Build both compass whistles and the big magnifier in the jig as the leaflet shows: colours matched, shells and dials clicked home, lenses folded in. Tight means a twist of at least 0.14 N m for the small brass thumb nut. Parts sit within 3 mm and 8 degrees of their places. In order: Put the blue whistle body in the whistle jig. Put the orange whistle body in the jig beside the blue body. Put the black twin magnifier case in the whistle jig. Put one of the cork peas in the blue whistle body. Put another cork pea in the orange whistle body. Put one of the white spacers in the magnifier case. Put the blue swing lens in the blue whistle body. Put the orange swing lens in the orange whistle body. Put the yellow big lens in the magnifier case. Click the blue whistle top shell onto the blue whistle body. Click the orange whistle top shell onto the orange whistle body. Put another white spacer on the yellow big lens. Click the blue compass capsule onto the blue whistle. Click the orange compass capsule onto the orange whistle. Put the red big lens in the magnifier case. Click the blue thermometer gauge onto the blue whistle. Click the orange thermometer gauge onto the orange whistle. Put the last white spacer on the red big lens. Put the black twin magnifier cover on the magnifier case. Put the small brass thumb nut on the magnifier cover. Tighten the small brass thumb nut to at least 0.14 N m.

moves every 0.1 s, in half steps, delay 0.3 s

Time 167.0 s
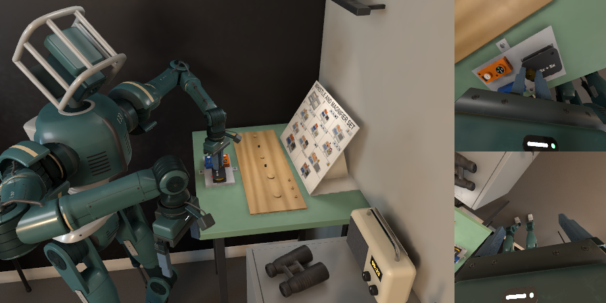C532 R466662407499600500459500409110e396618383 L479713566501600500428500430020e440638628

L498500500500610500500
L498500500500612500500
L500500500500612500500e500504502
L500500500500612500500
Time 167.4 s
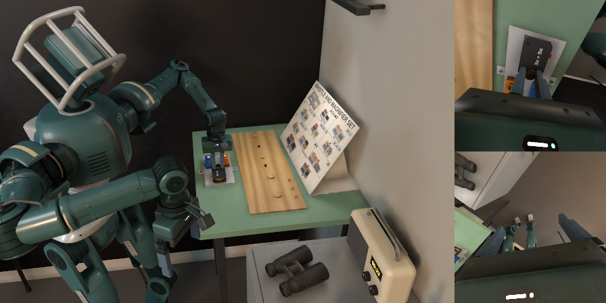C532 R466662407499600500459500409110e396618383 L479713566501600500400501507020e440638628

L500500500500612500500
L500500500500612500500
L500500500500614500500
L500500500500612500500
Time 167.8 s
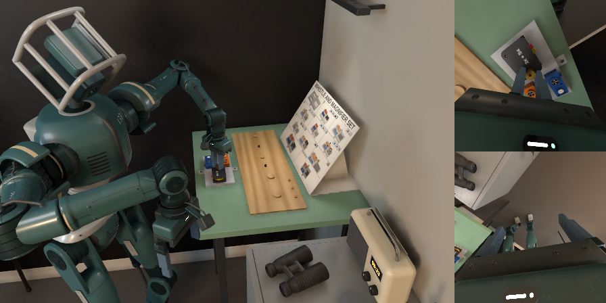C532 R466662407499600500459500409110e396619383 L479713566501600500439501579020e440638628

L500500500500610500500
Re500500498 L500500500500610500500e498506502
L500500500500604500500
L500500500500564500500
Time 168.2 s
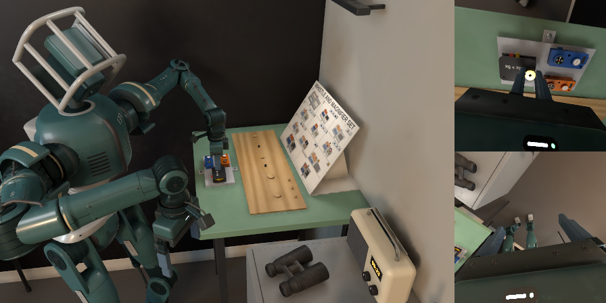C532 R466662407499600500459500409110e396619383 L479713566501600500520500598020e440638628

L498500500500522500500
hold
hold
L500500500500498500510
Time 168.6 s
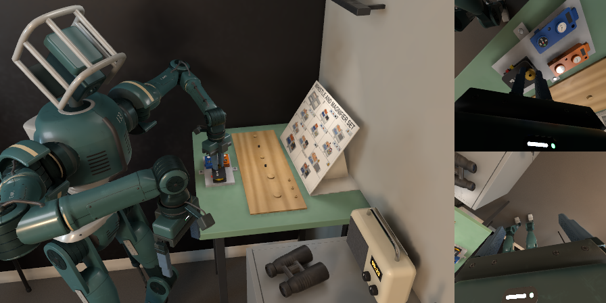C532 R466662407499600500459500409110e396619383 L479713566501600500571500570020e440638628

L500500500500498500509
hold
hold
L500500500500494500500
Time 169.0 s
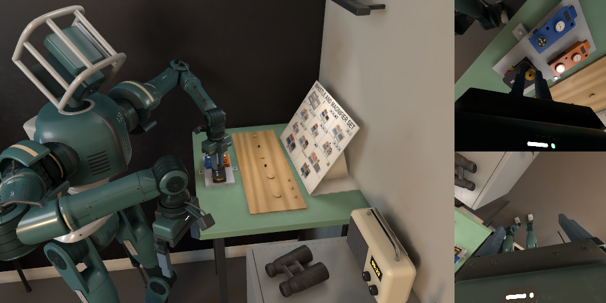C532 R466662407499600500459500409110e396619383 L479713566501600500572499570028e440638628

L500500500500454500500
L500500500500410500500
L500500500500392500500
L500500500500390500500
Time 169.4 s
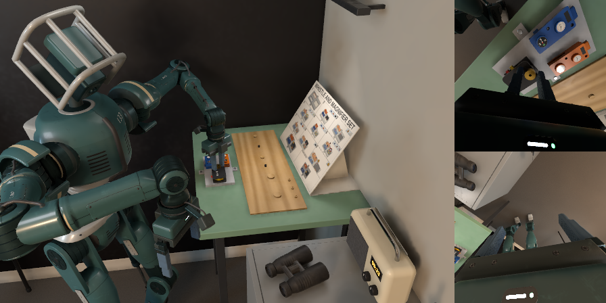C532 R466662407499600500459500409110e396619383 L479713566501600500567499574029e440638628

L500500500500388500500
L500500500500388500500
L500500500500390500500
L500500500500390500500e500504500
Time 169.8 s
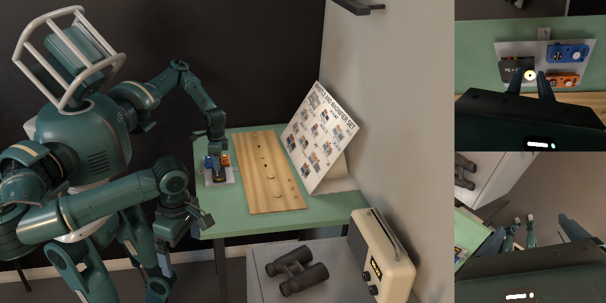C532 R466662407499600500459500409110e396619383 L479713566501600500493500600029e440638628

L500500500500388500500
L500500500500388500500
L500500500500388500500
L502500500500390500500
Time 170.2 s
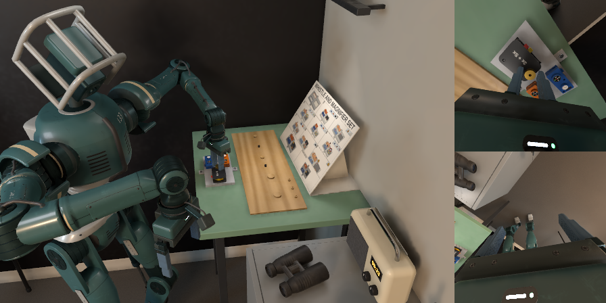C532 R466662407499600500459500409110e396619383 L479713566501600500421501561029e440638628

L502500500500390500500
L500500500500388500500e500506502
L500500500500388500500
L500498500500388500500
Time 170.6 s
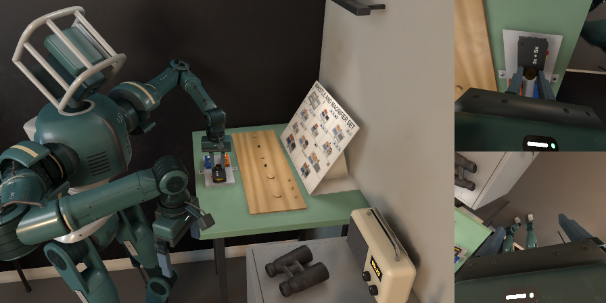C532 R466662407499600500459500409110e396619383 L479713566501600500402501481029e440638628

L500500500500390500500
L500500500500390500500
L500500500500388500500
L500500500500388500500
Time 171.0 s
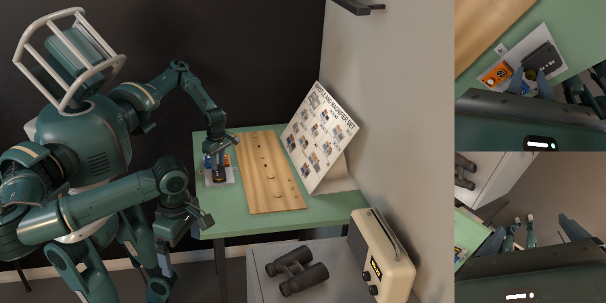C532 R466662407499600500459500409110e396619383 L479713566501600500450500414029e440638628

Re500500498 L500500500500388500500e496506502
L500500500500388500500
L500500500500390500500
L498502500500388500500
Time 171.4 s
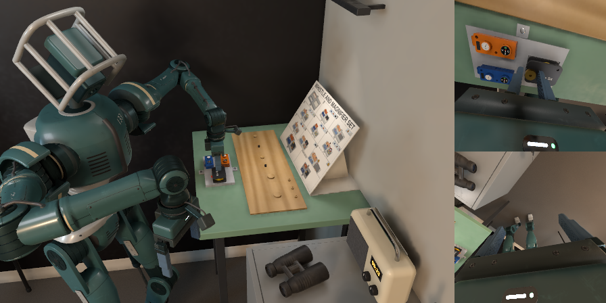C532 R466662407499600500459500409110e396619383 L479713566500600500531500405029e440639628

L500500500500388500500
L500500500500398500500
L500500500500436500500
L500500500500476500500
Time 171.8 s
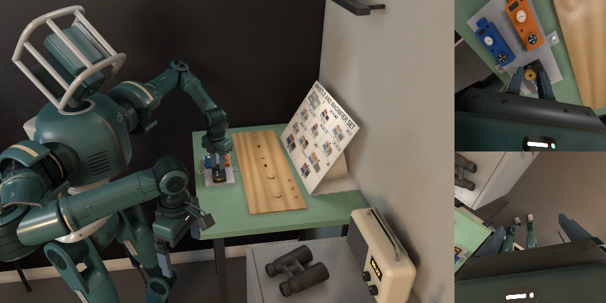C532 R466662407499600500459500409110e396619383 L479713566501600500592499460029e440639628

hold
hold
L500500500500502498488
hold
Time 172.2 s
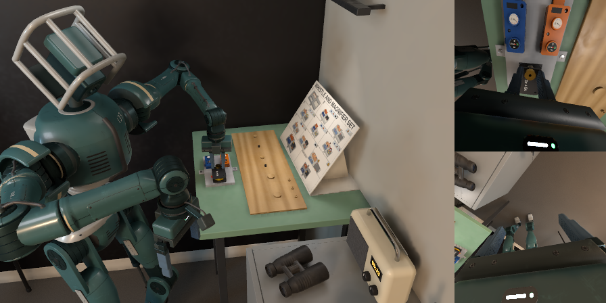C532 R466662407499600500459500409110e396619383 L479713566500600500600500499029e440639628

hold
hold
L500500500500508502500
L500500500500546502500
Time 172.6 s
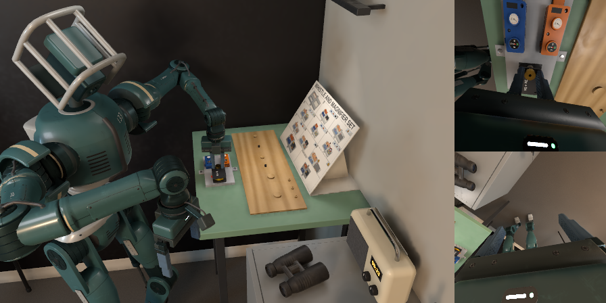C532 R466662407499600500459500409110e396619383 L479713566501600500600499498020e440639628

L500500500500588500500
L500500500500608500500
L500500500500612500500e500504500
L500500500500612500500
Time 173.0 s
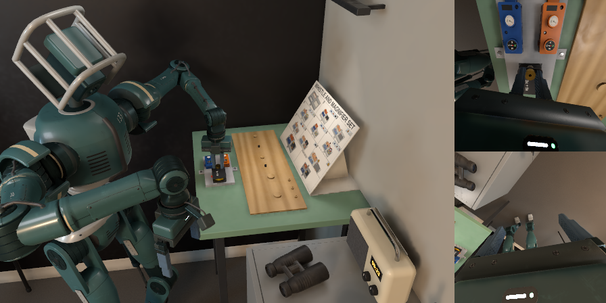C532 R466662407499600500459500409110e396619383 L479713566501600500597499474020e440638628

L500500500500610500500
L500500500500610500500
L500500500500612500500
L500500500500612500500
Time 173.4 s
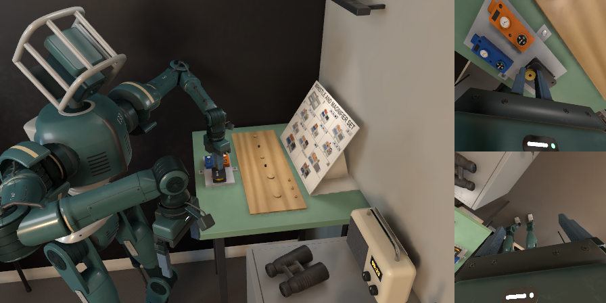C532 R466662407499600500459500409110e396619383 L479713566501600500545499411020e440639628

L500500500500610500500
Re500500498 L500500500500612500500e500506500
L500500500500612500500
L500500500500610500500
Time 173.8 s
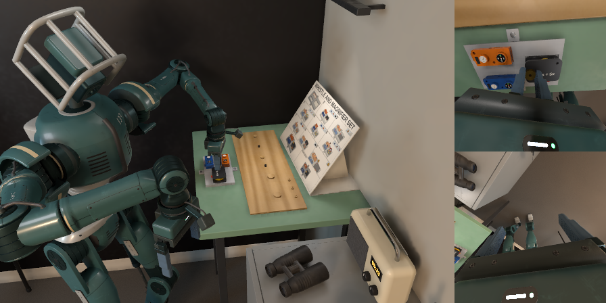C532 R466662407499600500459500409110e396619383 L479713566501600499463500407020e440638628

L498500500502612500500
L498500500500612500500
L500500500500612500500
L500500500500610500500
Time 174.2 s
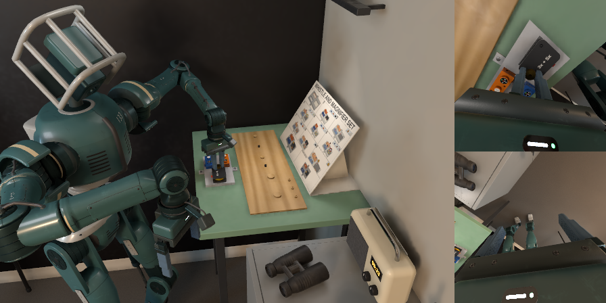C532 R466662407499600500459500409110e396619383 L479713566500600499406500466020e440638628

L500500500500610500500
L500500500500612500500e498502502
Re498492502 L500500500500610500500
L500500500500612500500
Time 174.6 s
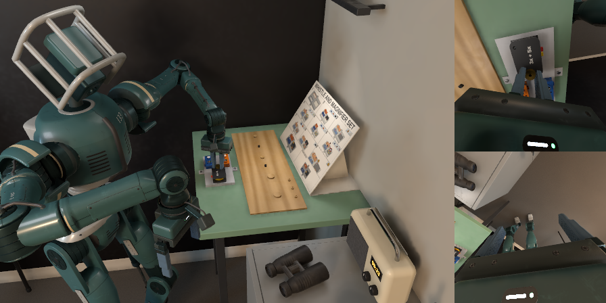C532 R466662407499600500459500409110e396619383 L479713566500600500412500548020e441638628

L500500500498612500500
L498500500498610500500e496504504
L498500500500612500500
L500500500500612500500
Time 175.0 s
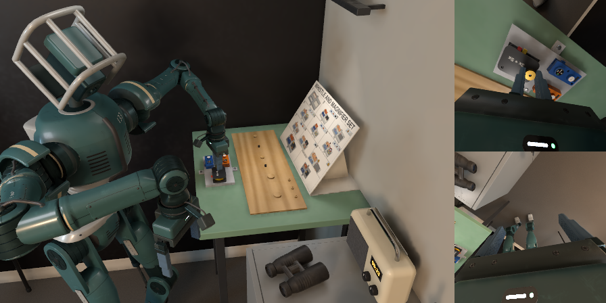C532 R466662407499600500459500409110e396618383 L479713566501600500478500597020e441638628

L500500500500604500500
L500500500500562500500
L500500500500522500500
hold
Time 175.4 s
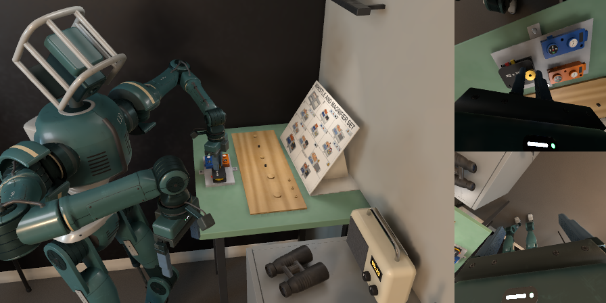C532 R466662407499600500459500409110e396619383 L479713566501600500558500582020e440638628

hold
L500500500500500500510
L500500500500500500509
hold
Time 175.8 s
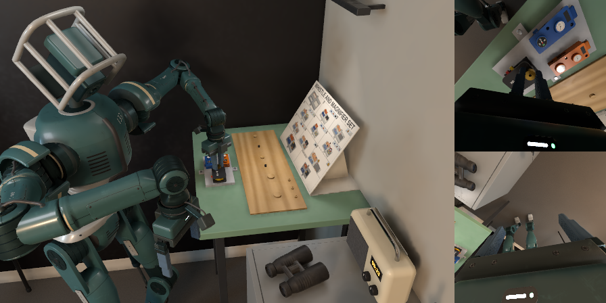C532 R466662407499600500459500409110e396619383 L479713566501600500572499569020e440638628

hold
L500500500500492500500
L500500500500452500500
L500500500500412500500
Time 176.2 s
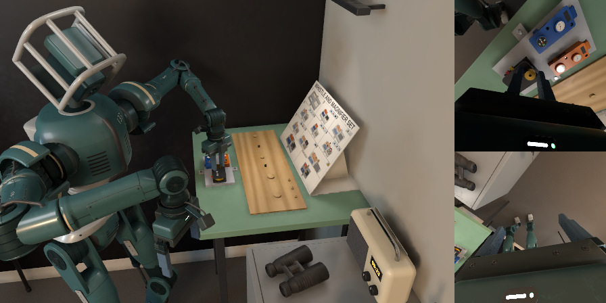C532 R466662407499600500459500409110e396619383 L479713566501600500572499569029e440638628

L500500500500394500500
L500500500500390500500
Re500498500 L500500500500390500500e496506502
L500500500500388500500
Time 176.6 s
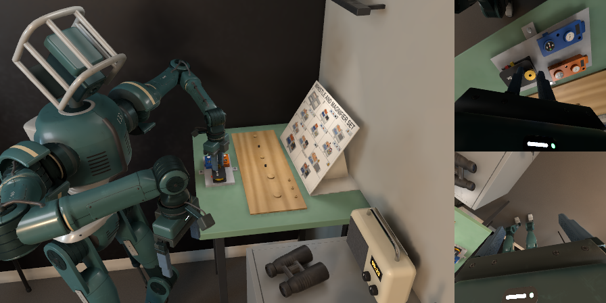C532 R466662407499600500459500409110e396619383 L479713566501600500534500594029e441638628

L500500500500388500500
L500500500500388500500
L500500500500388500500
L500500500500386500500
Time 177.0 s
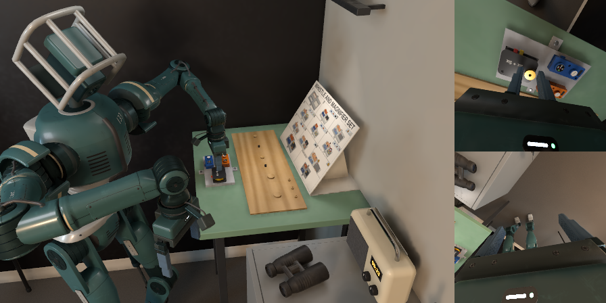C532 R466662407499600500459500409110e396618383 L479713566501600500453500588029e440638628

L500500500500390500500
L500500500500390500500
L500500500500390500500
L500500500500388500500e500506502
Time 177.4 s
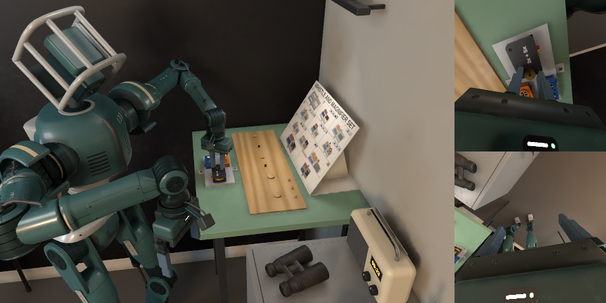C532 R466662407499600500459500409110e396618383 L479713566501600500403501522029e440638628

L502500500500390500500
L502500500500390500500
L500500500500388500500
L500500500500388500500
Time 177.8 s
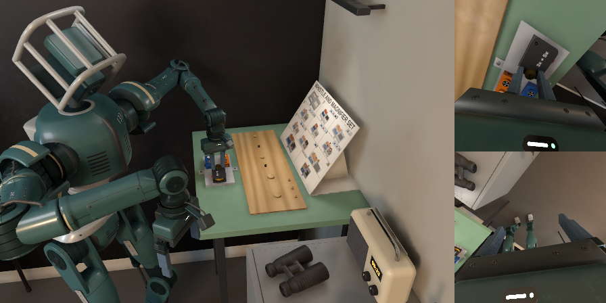C532 R466662407499600500459500409110e396619383 L479713566501600500418501442029e440639628

L500500500500388500500
L500500500500388500500
Re500500498 L500500500498388500500e496506502
L500500500498390500500
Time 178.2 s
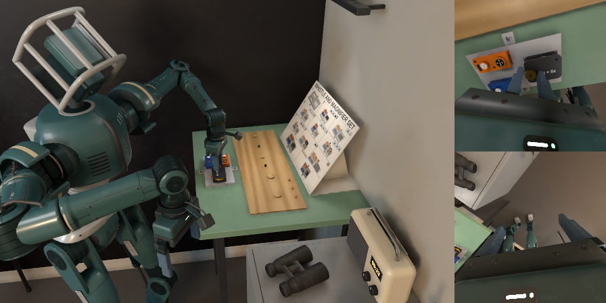C532 R466662407499600500459500409110e396619383 L479713566501600500488500401029e440638628

L500500500500390500500
L498502500500390502500
L500500500500390500500
L500500500500394500500
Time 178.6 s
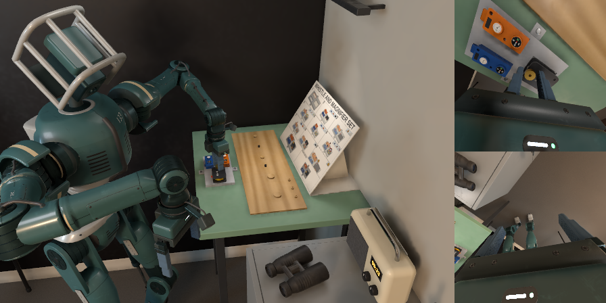C532 R466662407499600500459500409110e396619383 L479713566501600499567499426029e440639628

L500500500500434500500
L500500500
hold
L498500500500500500500
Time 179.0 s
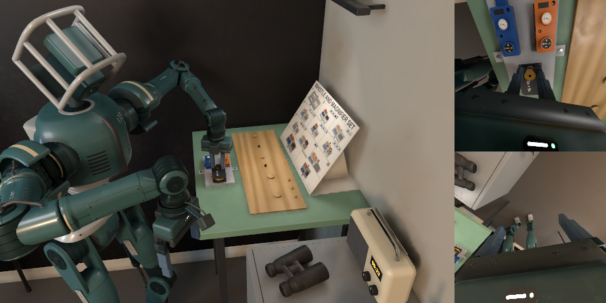C532 R466662407499600500459500409110e396619383 L479713566501600500600499494029e440639628

hold
L500500500
L500500500500500500488
hold
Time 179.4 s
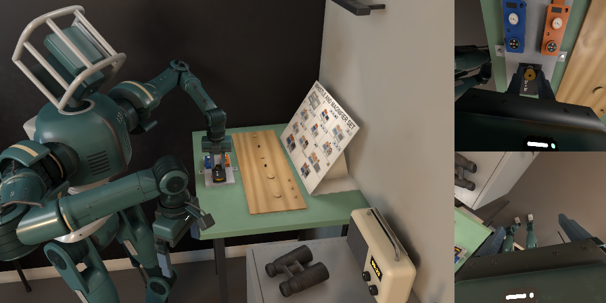C532 R466662407499600500459500409110e396619383 L479713566501600500600499498029e440639628

hold
hold
L500500500500508500500
L500500500500548500500
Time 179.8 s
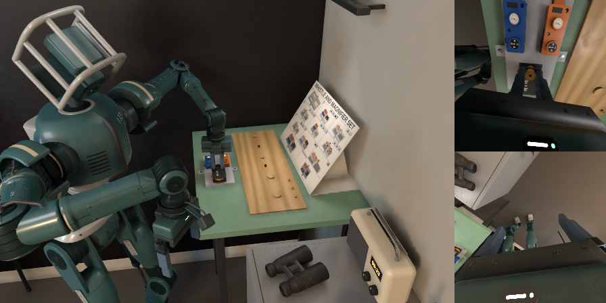C532 R466662407499600500459500409110e396619383 L479713566501600500600499498020e440639628

L500500500500590500500
L500500500500606500500e500502500
L500500500500610500500
L500500500500612500500
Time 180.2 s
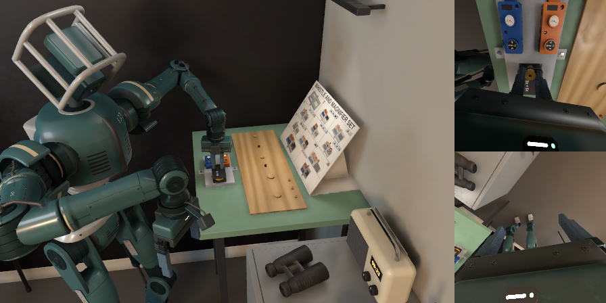C532 R466662407499600500459500409110e396619383 L479713566501600500596499474020e440638628

L500500500500612500500
L500500500500612500500
L500500500500610500500
L500500500500610500500e500506500
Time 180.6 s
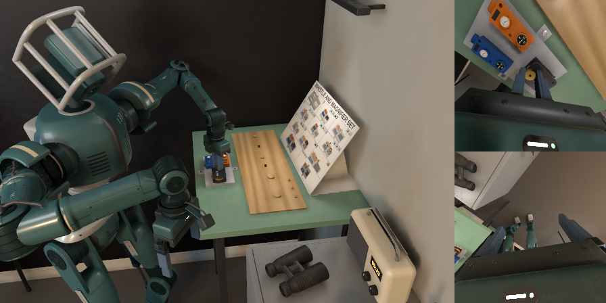C532 R466662407499600500459500409110e396619383 L479713566501600500545499411020e440638628

L500500500500612500500
L500500500500612500500
L500500500500610500500
L500500500500610500500
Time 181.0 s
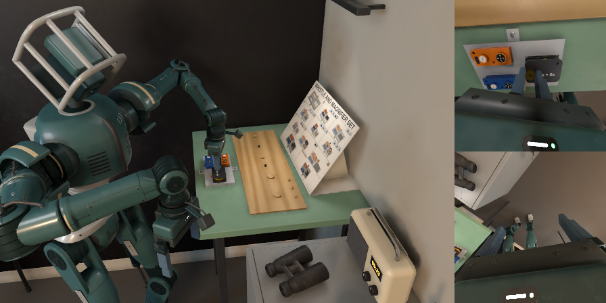C532 R466662407499600500459500409110e396620383 L479713566501600500463500407020e440639628

L500500500500612500500
L500500500500614500500
L500500500500612500500
L500500500500610500500
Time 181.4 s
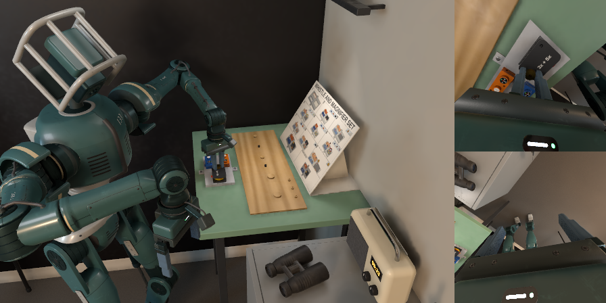C532 R466662407499600500459500409110e396619383 L479713566501600500406500466020e440638628

Re500500498 L500500500500612500500e498506502
L500500500500612500500
L500500500500610500500
L498500500500610500500
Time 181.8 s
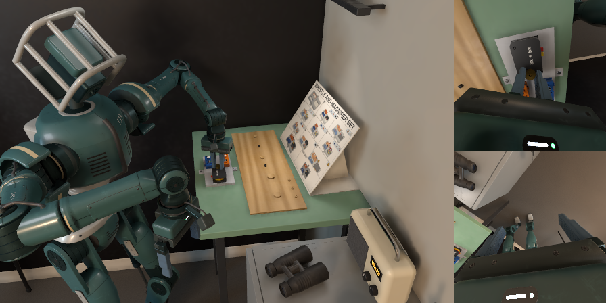C532 R466662407499600500459500409110e396619383 L479713566500600500412500548020e440638628

L498500500500612500500
L498500500500612500500
L500500500500612500500
L500500500500612500500
